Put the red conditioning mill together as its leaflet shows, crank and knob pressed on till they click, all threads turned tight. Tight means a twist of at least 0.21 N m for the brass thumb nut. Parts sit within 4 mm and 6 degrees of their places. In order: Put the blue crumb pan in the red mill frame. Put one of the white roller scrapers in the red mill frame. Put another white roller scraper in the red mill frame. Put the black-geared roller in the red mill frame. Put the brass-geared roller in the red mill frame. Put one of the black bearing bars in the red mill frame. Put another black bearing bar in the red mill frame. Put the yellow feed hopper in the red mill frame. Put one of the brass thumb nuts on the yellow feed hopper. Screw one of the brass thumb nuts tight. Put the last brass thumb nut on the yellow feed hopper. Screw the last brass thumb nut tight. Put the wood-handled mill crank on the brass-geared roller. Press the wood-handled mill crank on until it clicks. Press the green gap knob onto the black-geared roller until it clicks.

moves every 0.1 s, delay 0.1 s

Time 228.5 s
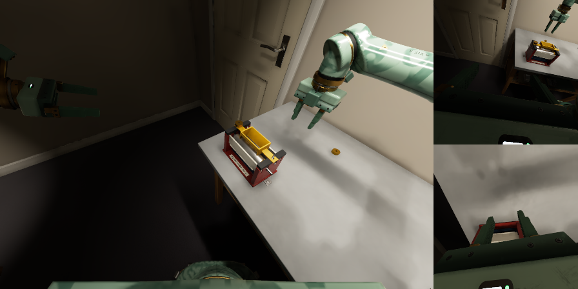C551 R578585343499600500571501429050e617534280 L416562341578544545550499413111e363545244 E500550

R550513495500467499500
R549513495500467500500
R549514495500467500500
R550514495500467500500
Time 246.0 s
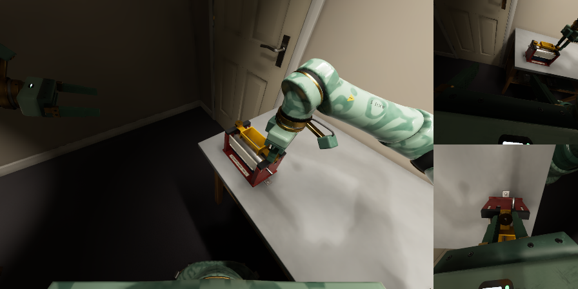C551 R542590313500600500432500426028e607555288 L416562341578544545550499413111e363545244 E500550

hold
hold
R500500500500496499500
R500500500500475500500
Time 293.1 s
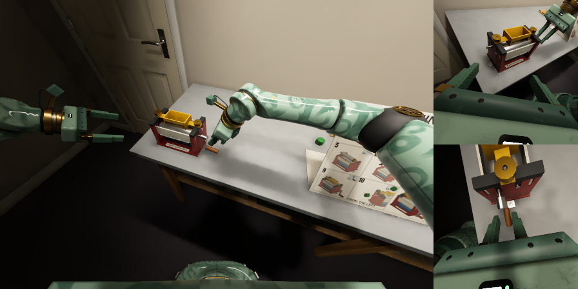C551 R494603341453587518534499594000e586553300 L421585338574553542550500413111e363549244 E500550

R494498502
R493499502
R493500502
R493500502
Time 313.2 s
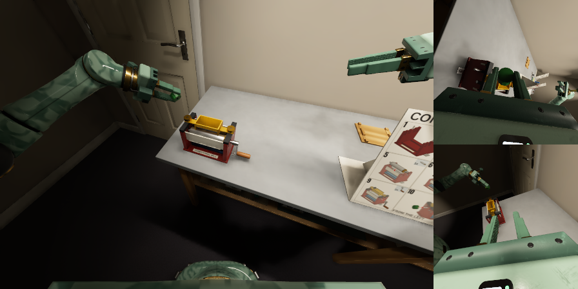C551 R576536338420537546550500587032e636541247 L465573364579554529557418495031e388556284 E500550

L486513498480483493500
L487515498481483494500
L487517498481484494500
L488518497480484493500
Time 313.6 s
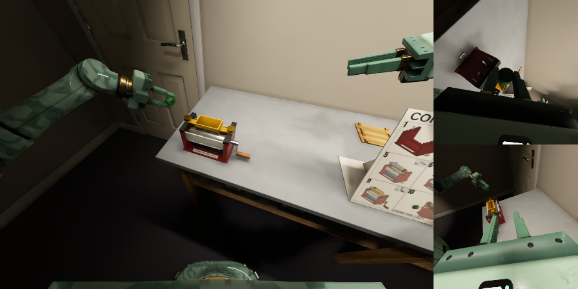C551 R576536338420537546550500587032e636541247 L460579364577555533546417532031e385558281 E500550

L488518497480483493500
L490518497481484494500
L498517496487490496500
L507515496494495498500
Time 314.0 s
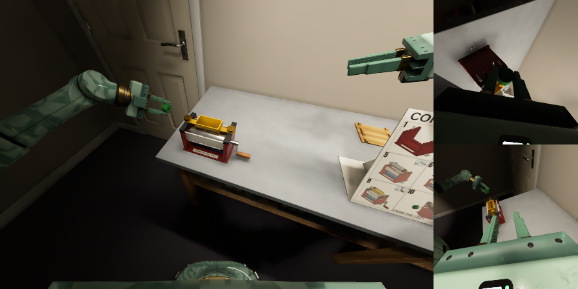C551 R576536338420537546550500587032e636541247 L455587363574558534528428563031e383560278 E500550

L507509496
L503503498
hold
hold
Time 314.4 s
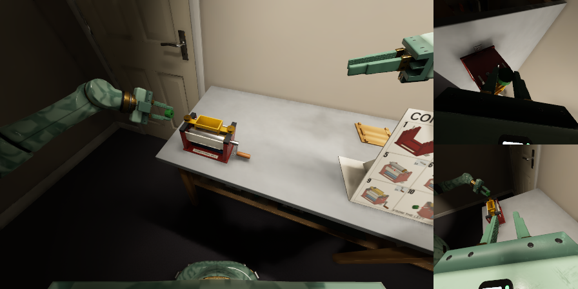C551 R576536338420537546550500587032e636541247 L457590362574558534525429566031e383561278 E500550

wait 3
L499499499
hold
L499500499
hold
hold
L501502500
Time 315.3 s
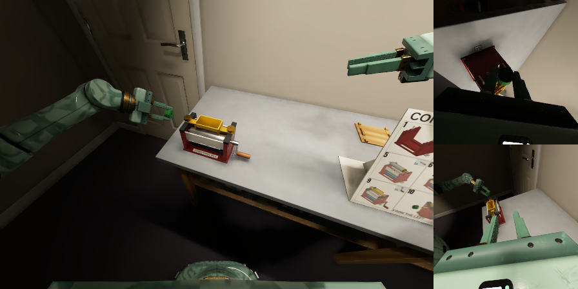C551 R576536338420537546550500587032e636541247 L457590362574558534525429566031e383561278 E500550

L503505501
L506511503
L509516505499500500500
L511520505
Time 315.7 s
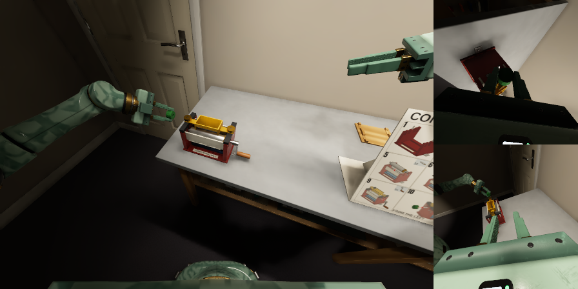C551 R576536338420537546550500587032e636541247 L459594363574558534525429566031e385563280 E500550

L512521505
L511519504500500500500
L510514503
L510507500
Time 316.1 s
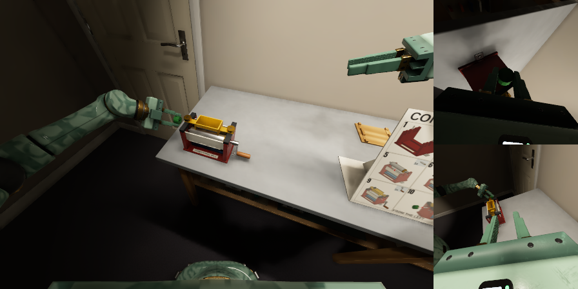C551 R576536338420537546550500587032e636541247 L464602365574558533525430567031e390567282 E500550

L508502498
L508500497
L507499497
L509499496
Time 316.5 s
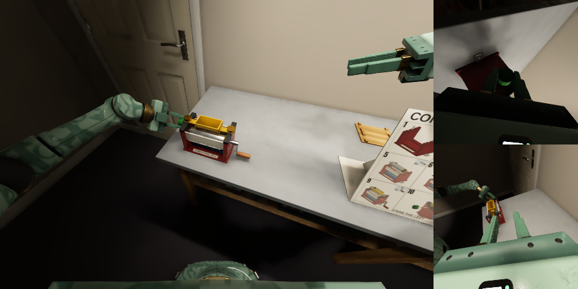C551 R576536338420537546550500587032e636541247 L467603364574558533525430567031e391567283 E500550

L510499495
L509500495
L506500497
L503500498
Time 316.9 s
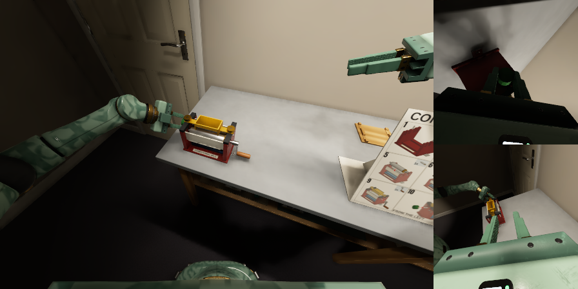C551 R576536338420537546550500587032e636541247 L471603363574558534525430567031e391568283 E500550

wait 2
L503500498
L504500498
L506500498
L508501498
L509501498500500499500
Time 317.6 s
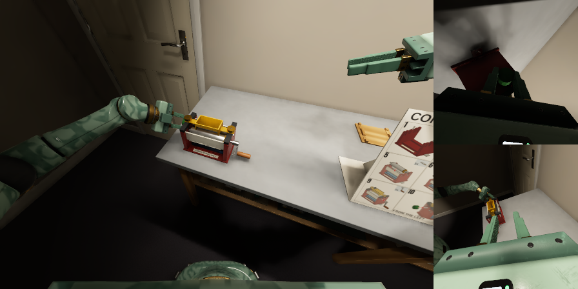C551 R576536338420537546550500587032e636541247 L471603363574558534525430567031e392568283 E500550

L509501498
hold
L507501498
L504500499
L501500499
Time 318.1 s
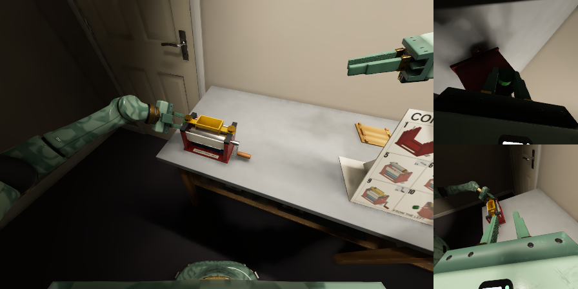C551 R576536338420537546550500587032e636541247 L472603363574558534525429566031e392568283 E500550

L498499500
L497499500
L496499501
L496498501
